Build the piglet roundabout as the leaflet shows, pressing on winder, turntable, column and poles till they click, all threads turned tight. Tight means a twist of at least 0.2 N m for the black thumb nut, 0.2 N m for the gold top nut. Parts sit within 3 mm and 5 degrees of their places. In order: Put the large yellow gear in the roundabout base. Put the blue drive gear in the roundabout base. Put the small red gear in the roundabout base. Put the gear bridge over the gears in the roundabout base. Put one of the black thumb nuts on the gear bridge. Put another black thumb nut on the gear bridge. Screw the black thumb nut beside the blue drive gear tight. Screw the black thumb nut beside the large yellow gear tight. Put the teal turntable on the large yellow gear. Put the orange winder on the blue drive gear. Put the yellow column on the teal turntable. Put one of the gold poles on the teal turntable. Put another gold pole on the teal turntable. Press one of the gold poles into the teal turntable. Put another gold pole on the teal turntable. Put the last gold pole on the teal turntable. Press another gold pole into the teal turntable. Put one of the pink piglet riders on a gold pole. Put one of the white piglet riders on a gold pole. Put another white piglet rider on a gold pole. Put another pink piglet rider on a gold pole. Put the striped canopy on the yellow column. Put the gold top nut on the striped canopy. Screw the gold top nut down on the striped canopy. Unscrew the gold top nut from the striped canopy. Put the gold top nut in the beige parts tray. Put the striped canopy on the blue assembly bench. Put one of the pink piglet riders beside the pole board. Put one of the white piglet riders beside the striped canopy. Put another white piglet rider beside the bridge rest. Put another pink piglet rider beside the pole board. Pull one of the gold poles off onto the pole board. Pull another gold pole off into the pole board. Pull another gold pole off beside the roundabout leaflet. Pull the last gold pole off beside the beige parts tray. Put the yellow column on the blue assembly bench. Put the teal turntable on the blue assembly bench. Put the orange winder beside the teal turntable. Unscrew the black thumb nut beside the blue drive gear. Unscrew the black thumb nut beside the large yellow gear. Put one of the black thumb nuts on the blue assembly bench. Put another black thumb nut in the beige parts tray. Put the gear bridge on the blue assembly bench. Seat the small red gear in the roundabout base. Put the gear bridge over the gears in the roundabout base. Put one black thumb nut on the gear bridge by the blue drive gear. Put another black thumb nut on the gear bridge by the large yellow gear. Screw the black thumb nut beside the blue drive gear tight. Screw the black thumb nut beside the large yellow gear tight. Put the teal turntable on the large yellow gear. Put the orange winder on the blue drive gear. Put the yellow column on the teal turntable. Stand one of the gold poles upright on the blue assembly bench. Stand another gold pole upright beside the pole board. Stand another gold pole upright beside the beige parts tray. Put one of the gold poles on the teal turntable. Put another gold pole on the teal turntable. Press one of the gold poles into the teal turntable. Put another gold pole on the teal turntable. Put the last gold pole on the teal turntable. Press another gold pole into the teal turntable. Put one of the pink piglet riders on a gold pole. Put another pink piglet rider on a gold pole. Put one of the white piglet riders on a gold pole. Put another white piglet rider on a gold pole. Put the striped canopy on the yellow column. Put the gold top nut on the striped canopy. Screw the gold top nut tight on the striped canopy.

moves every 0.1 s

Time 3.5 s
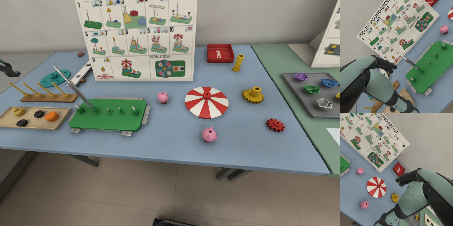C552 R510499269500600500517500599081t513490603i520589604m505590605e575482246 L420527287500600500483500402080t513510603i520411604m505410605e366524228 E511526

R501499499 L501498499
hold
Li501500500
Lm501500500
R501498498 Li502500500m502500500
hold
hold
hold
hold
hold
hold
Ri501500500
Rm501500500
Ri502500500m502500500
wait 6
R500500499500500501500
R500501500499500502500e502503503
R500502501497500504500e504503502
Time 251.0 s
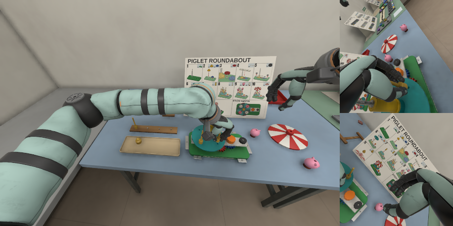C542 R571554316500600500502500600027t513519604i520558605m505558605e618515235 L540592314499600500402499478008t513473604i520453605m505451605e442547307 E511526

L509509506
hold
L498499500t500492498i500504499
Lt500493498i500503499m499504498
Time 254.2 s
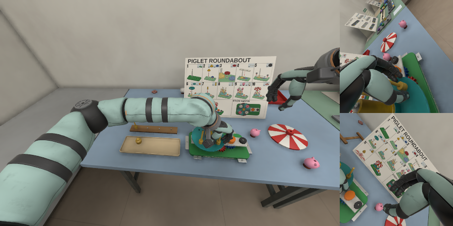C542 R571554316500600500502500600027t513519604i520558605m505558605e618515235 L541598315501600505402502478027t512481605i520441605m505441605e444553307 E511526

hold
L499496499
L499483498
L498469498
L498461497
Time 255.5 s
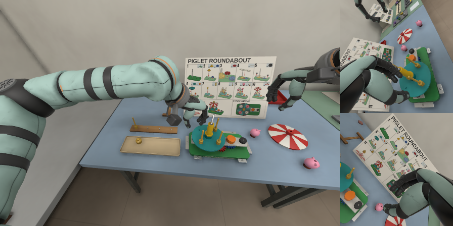C542 R571554316500600500502500600027t513519604i520558605m505558605e619515235 L513571316501600504409503459028t512481605i520441605m505440605e417534301 E511526

L449498510499488501500
L450503515499488500500
L452507520499488500500
L455510524499488501500e473502482
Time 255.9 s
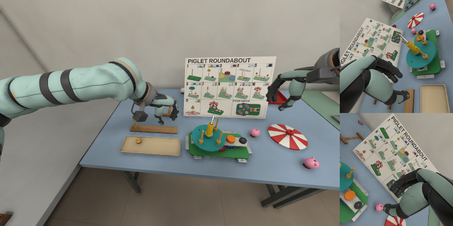C542 R571554316500600500502500600027t513519604i520558605m505558605e619515235 L492572323501600503418503443028t512481605i520441605m505440605e399534292 E511526

L457513527499488501500e476504483
L459514528499489500500e480506485
L460514528499489500500
L460515529500489500500
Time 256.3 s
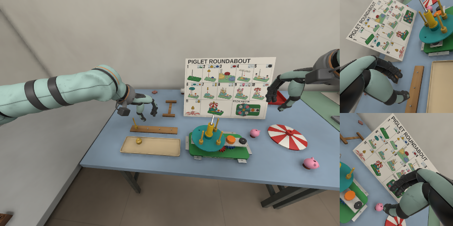C542 R571554316500600500502500600027t513519604i520558605m505558605e619515235 L473579336501600501429501429028t512481605i520441605m505440605e390536285 E511526

L460515529500489500500
L460515528500489501500
L462515526500489501500
L472516520500491500500
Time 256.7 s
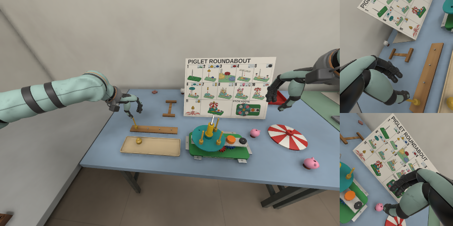C542 R571554316500600500502500600027t513519604i520558605m505558605e619515235 L456587348500600500442501419028t512481605i520441605m505440605e385539281 E511526

L482516513500495500500
L491509506
L498502500501499500500
hold
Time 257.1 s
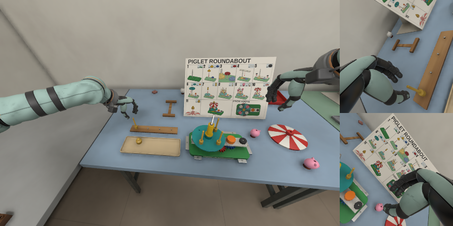C542 R571554316500600500502500600027t513519604i520558605m505558605e619515235 L451592352501600500446501416028t512481605i520441605m505440605e385541281 E511526

hold
hold
hold
L501498499
L502498499
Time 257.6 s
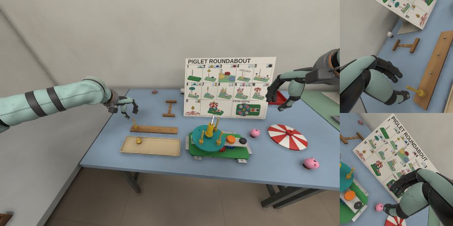C542 R571554316500600500502500600027t513519604i520558605m505558605e619515235 L451592352501600501446501416028t512481605i520441605m505440605e385541281 E511526

hold
hold
hold
L500508499500500501500
L501518498499500501500
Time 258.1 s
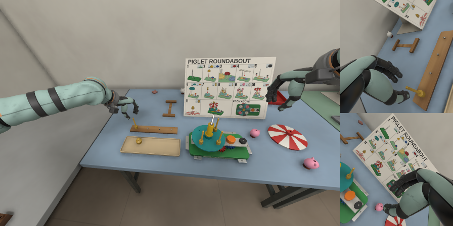C542 R571554316500600500502500600027t513519604i520558605m505558605e619515235 L452593352500600501446501416028t512481605i520441605m505440605e385541282 E511526

L501523498
L500524499
L499525499
L500524499
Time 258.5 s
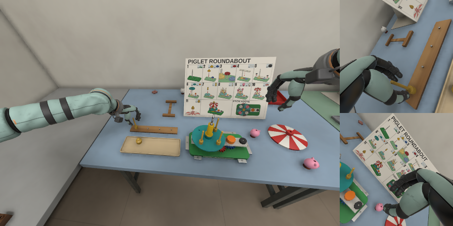C542 R571554316500600500502500600027t513519604i520558605m505558605e619515235 L452605352500600500446500416028t512481605i520441605m505440605e386546283 E511526

L500519499
L500513498
L500506498
hold
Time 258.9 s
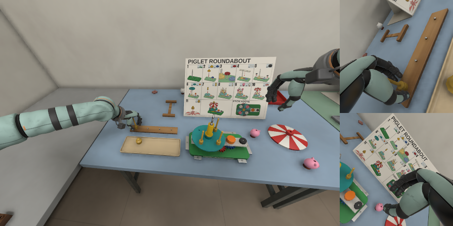C542 R571554316500600500502500600027t513519604i520558605m505558605e619515235 L452611352500600500446500416028t512481605i520441605m505440605e386549283 E511526

hold
hold
Lt500494500i500505500m500505500
hold
Lt500494500i500505500m500505500
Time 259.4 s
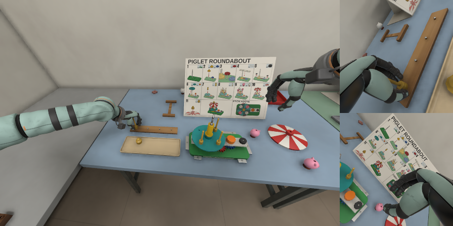C542 R571554316500600500502500600027t513519604i520558605m505558605e619515235 L452611352500600500446500416019t513476605i520445605m505445605e386549283 E511526

Lt500495500i500506500m500505500
Lt500495500i500505500m500505500
Lt500495500i499506500m500505500
Lt500495500i499506500m500506500
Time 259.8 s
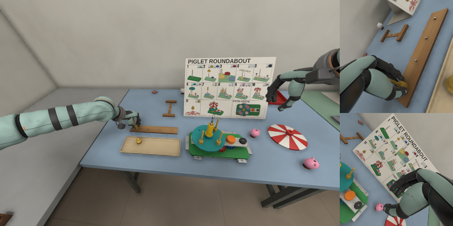C542 R571554316500600500502500600027t513519604i520558605m505558605e619515235 L452611352500600500446500416010t513472605i520450606m505449606e386549283 E511526

Lt500498499i499502499m500501499
Lt501494497i499502498m500502498
Lt501489496i499504498m500503497
Lt501487496m500505498
